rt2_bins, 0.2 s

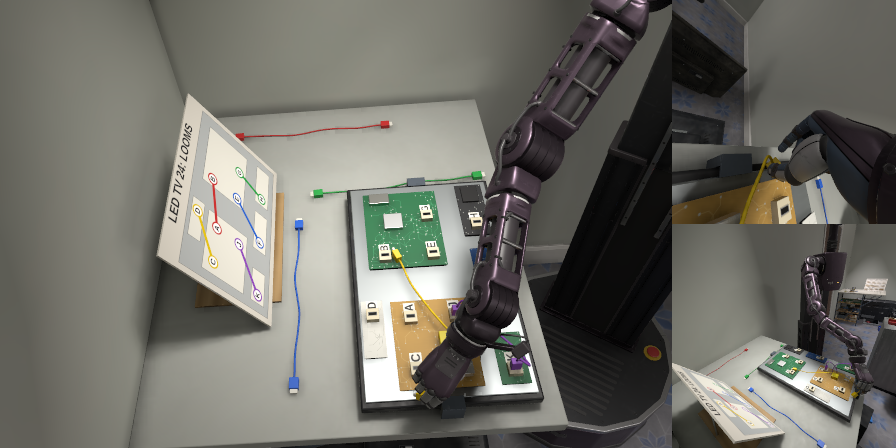R 631 -199 83, 5 -20 -98, 100 -6 7, 10, tips 13 23 105, 13 55 105, 5 37 62, -8 34 56, -18 33 50. Base. Camera 1019 -71 1040, -50 -38 -78, -55 83 -6

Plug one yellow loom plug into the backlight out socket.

0 128 127 121 127 128 129 225 128 128 128 128 128 128 128 128 128 128 128 128 128 128 128 128 128 128
